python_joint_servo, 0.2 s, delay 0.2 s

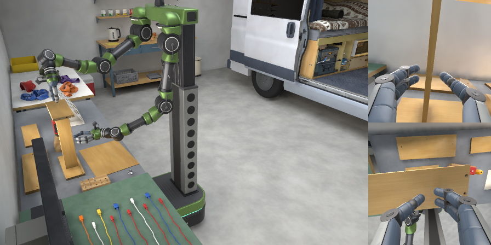R joints -16 58 57 36 -101 116, 719 28 444, 0 -5 -100, 3 -100 5, 18, tips 0 -18 145, 12 17 147, -12 17 146. L joints -10 1 68 124 -34 -40, 653 94 202, 100 3 1, 3 -100 0, 40, tips 0 29 146, 12 -28 147, -12 -28 147. Torso joints 750. Base. Camera 826 1773 1045, -43 -79 -43, -88 48 -1
right.servo_j([-0.288, 1.010, 0.990, 0.636, -1.761, 2.027])
right.gripper.move(0.018)
right.move_thumb(0.000, -0.018, 0.145)
right.move_index(0.012, 0.017, 0.147)
right.move_middle(-0.012, 0.017, 0.146)
left.servo_j([-0.181, 0.019, 1.190, 2.172, -0.602, -0.693])
left.gripper.move(0.040)
left.move_thumb(0.000, 0.029, 0.146)
left.move_index(0.012, -0.028, 0.147)
left.move_middle(-0.012, -0.028, 0.147)
torso.move(0.750)
base.move(0.000, 0.000, 0.000)

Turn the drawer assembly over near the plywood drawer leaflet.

right.servo_j([-0.288, 1.008, 0.993, 0.636, -1.763, 2.029])
right.move_thumb(0.000, -0.018, 0.146)
right.move_middle(-0.012, 0.016, 0.146)
left.servo_j([-0.160, 0.144, 1.038, 2.180, -0.633, -0.710])
